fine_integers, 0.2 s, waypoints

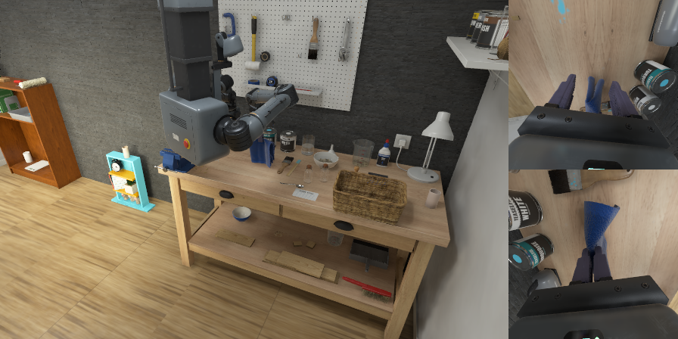R 485 87 1053, 23 6 -97, -84 -49 -23, 10. L 404 230 1105, 20 0 -98, 97 17 19, 62. Base. Camera -691 -1138 1812, 59 64 -50, 74 -67 0
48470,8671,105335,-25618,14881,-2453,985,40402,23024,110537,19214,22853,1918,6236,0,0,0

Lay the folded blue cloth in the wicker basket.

48191,6756,108932,-26785,12915,-2847,605,40398,23004,110542,19213,22854,1919,6236,-9,19,0
